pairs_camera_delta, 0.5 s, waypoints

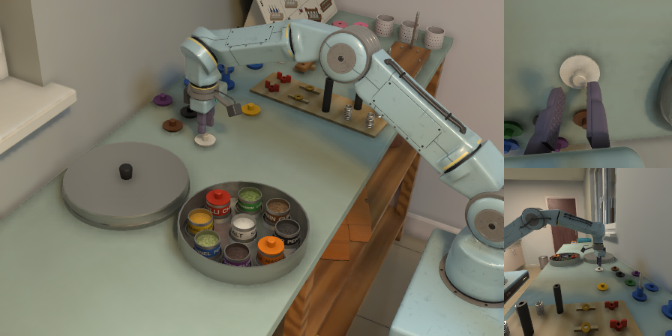R -111 -93 1586, -5 80 60, -45 52 -73, 26. Camera 920, 5 -80 -59

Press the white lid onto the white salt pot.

position x=+0 y=+20 z=+15 grip=-26
